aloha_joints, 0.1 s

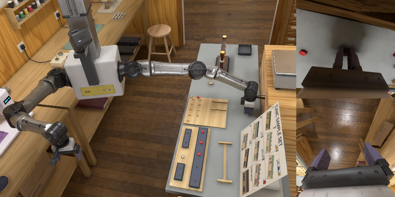R joints 98 21 -87 83 97 -97 62, 576 -71 237, 0 0 -100, 0 -100 0, 94. L joints 40 88 -83 29 129 -69 8, 172 903 14, 0 0 -100, 96 -27 0, 16. Torso joints 236. Base. Camera 1348 426 1243, -74 -8 -66, 1 99 -12
[0.698, 1.540, -1.454, 0.507, 2.250, -1.212, 0.134, 0.17, 1.716, 0.372, -1.523, 1.442, 1.692, -1.688, 1.081, 1.00, 0.236, 0.000, 0.000, 0.000]

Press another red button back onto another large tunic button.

[0.697, 1.543, -1.455, 0.515, 2.252, -1.209, 0.137, 0.08, 1.716, 0.372, -1.523, 1.442, 1.692, -1.688, 1.080, 1.00, 0.236, 0.000, 0.000, 0.000]
